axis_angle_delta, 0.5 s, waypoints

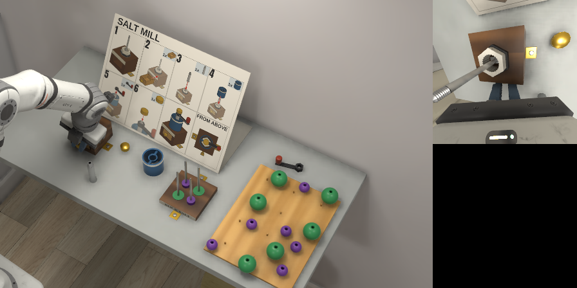R 509 86 38, -3 29 -96, 7 -95 -29, 12. Base. Camera -265 -847 1563, 51 33 -79, 56 -83 2

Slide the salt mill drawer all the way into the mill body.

position: 0.2 0.0 0.0; rotation: 0.21 -0.93 -0.31 1.7; gripper: 2.6
base: 0.0 0.0 0.0
